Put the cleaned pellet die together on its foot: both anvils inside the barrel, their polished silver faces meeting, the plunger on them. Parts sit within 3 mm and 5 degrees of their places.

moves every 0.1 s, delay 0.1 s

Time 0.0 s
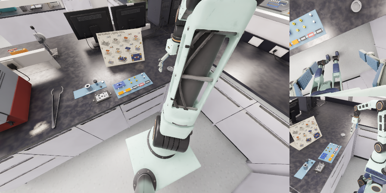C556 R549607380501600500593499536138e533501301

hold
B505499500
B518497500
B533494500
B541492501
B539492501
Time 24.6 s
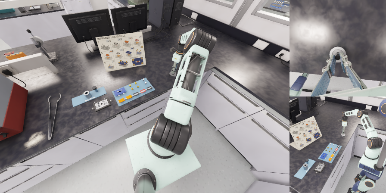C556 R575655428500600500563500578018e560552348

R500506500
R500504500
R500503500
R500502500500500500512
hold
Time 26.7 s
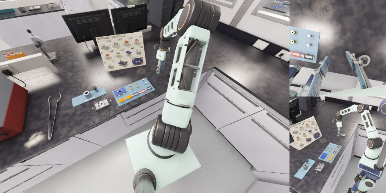C556 R537641415500600500555500584060e545529338

R447500481499494500500e482490494
R448500482499494500500
R447500482500494501500
R447500481500494501500
R447500481499494500500
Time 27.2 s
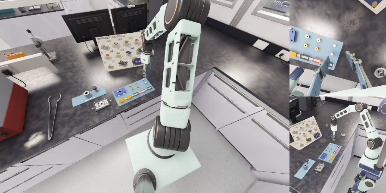C556 R508640405500600501545499589060e533523335

R446500482499494500500
R447500482500494500500
R447500481500493501500
R447500481500493501500
R447500481500494500500
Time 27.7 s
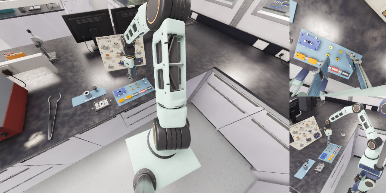C556 R479641395500600500534500594060e520522334

R446500481500494500500
R447500482500494500500
R447500482500494501500
R447501481500494501500
R447500481500494500500
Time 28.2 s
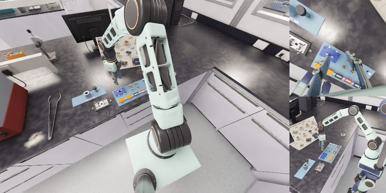C556 R450641385500600500524500597060e506524333

R447500482500494500500e473514501
R446500482500494501500
R447500482500495501500
R447500481500496500500
R447500481500496500500
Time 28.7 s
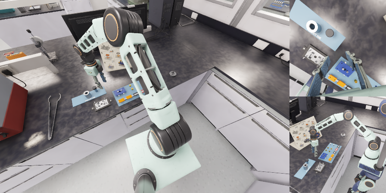C556 R421640375500600500513500599060e490532333

R446500481500495501500
R448501482500496501500
R454507484500497501500
R462513487
R477517493
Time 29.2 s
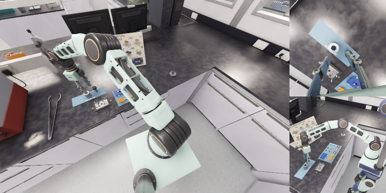C556 R396641366500600500507500600060e471545329

R489516497
R497511500
R499504500
hold
hold
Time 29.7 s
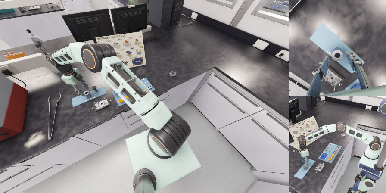C556 R390648364500600500507500600060e466552328

hold
R500507500
R500515499
R500518499
R499515500500500500479
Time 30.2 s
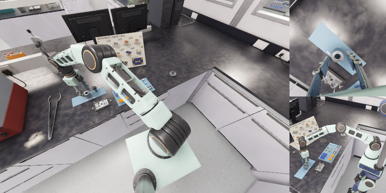C556 R390652364500600500507500600060e465553328

R500510500
R500505500
hold
hold
R500491500500500500490
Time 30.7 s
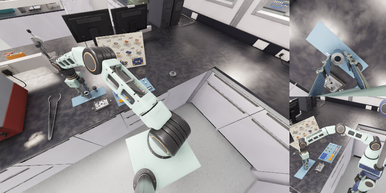C556 R389655364500600500507500600043e464555329

R500481500500500500490
R500467501501500500490
R503458501
R516458505500500500500
R531466511
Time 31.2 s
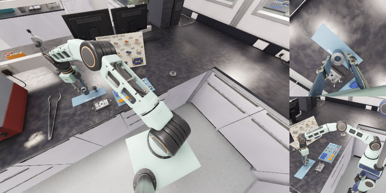C556 R391641364500600501506499600043e467549327

R545479516e536469510
R551491518
R553498518
R553499518
R553499518
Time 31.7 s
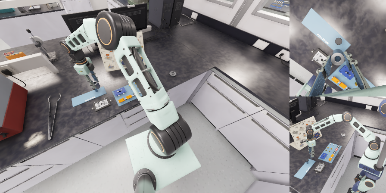C556 R416635373500600500507500600043e485533331

R553498518
R554498519
R553498519
R554498519
R553498518
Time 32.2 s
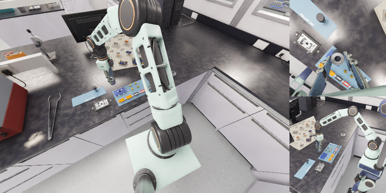C556 R445635383500600500506500600043e502524332

R553498518
R553499518
R554499518
R553499518e529497502
R552498519
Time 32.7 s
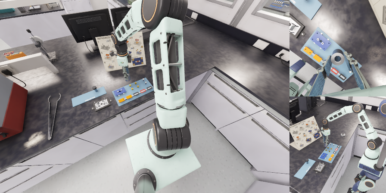C556 R474635393500600500507500600043e517520332

R553498519
R553498518
R553498518
R553499519
R554499519
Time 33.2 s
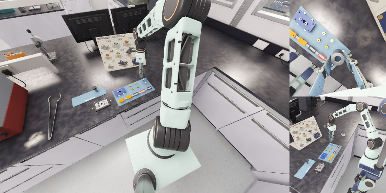C556 R499635401500600500506500600043e531521333

R553499518
R553498518
R554498519
R554498519
R553498518501500500500
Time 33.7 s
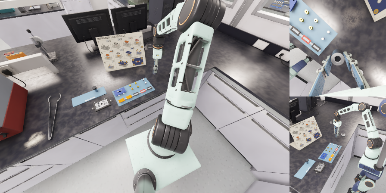C556 R531635413500600500507500600043e544525335

R552499518
R552499518
R552499519
R552501518
R549505517
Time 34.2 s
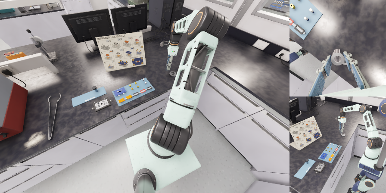C556 R560635422500600500506500600043e555534339

R538514513
R524520508
R511520504
R504515502
R501507501
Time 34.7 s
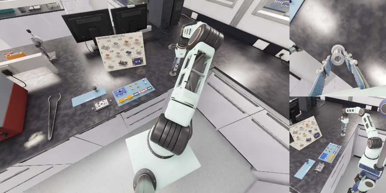C556 R575644427500600500506500600043e562547344

R500501500
hold
hold
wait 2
R499498500500500501500
hold
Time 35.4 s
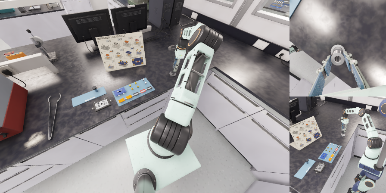C556 R575645427501600500506500600043e562548345

R500498499
hold
hold
hold
R500502500
R500506500
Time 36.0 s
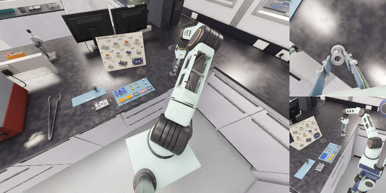C556 R575645427500600500506500600043e562548344

R500507500
R500506500
R500506500
R501507500
R501506500
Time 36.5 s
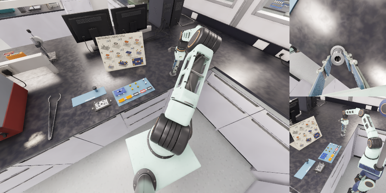C556 R575650427500600500506500600043e562550345

R500506500
R500506500
R499505500
R500503499
hold
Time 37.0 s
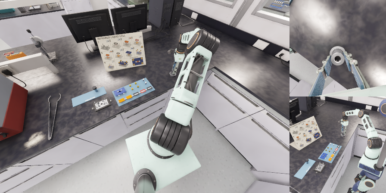C556 R575654428500600500506500600043e563552346

hold
R500500500500500500513
hold
hold
hold
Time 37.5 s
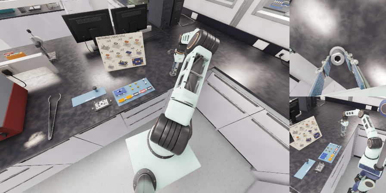C556 R575654428500600500506500600051e563552347

R500495500e503499498
R500486500
R498476499
R491467497
R478471493500500500492
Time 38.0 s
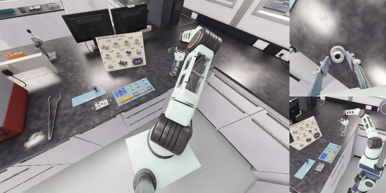C556 R575648428500600500506500600056e563550345

R462483488
R451495485
R446499484
R447500484499500500500
R447500485
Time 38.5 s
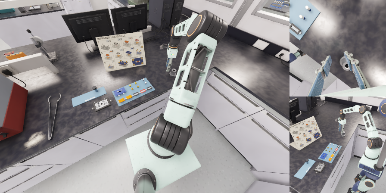C556 R554640421500600501506499600048e555535340

R447500485
R446500484
R448500484
R448500484
R447500485
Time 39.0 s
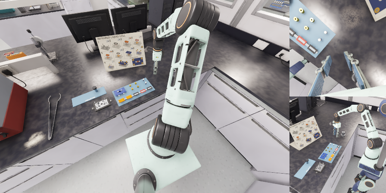C556 R526640413500600500506500600048e542528338

R447500484e479495499
R448500485500500500500e479497499
R447500484
R447500484
R448499485
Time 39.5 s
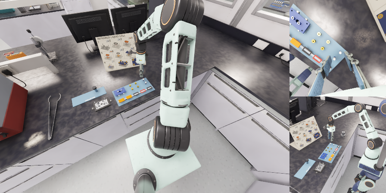C556 R497640405500600500506500600048e530525337

R448500484
R448500484
R447500485
R447500485
R447501484
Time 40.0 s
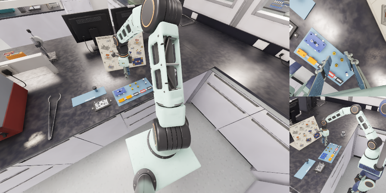C556 R471640397500600500506500600048e515525337

R448500484
R447500484
R448500485
R447500484
R447500484
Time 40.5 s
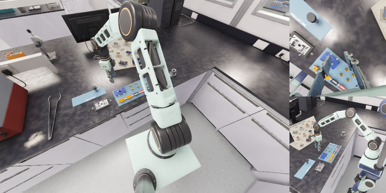C556 R439640388500600500507500600048e498530336

R448500485500500500500
R448500485
R451503486
R456506487
R468511491
